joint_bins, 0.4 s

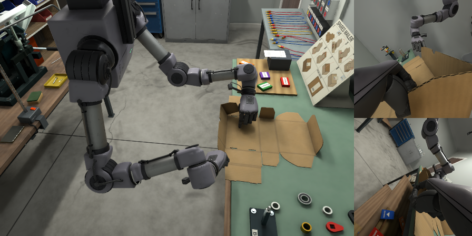R joints -5 24 114 70 -73 -85, 438 -224 843, 43 20 -88, 1 97 22, 0, tips 33 77 95, 26 110 122, 5 40 64, -11 37 59, -27 36 54. L joints 34 -10 67 48 -98 -77, 541 12 854, -8 -32 -94, 3 95 -32, 0, tips 21 -43 81, 20 -47 124, 5 -44 74, -11 -40 66, -27 -38 60. Torso joints 468. Base. Camera 367 -829 1660, -10 73 -67, 99 9 -5

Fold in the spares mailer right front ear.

140 131 118 134 122 127 0 128 128 128 128 128 128 128 128 128 128 128 128 128 128 128 128 128 129 128 128 128 0 127 127 129 128 128 128 128 128 128 128 128 128 128 128 128 128 128 128 128
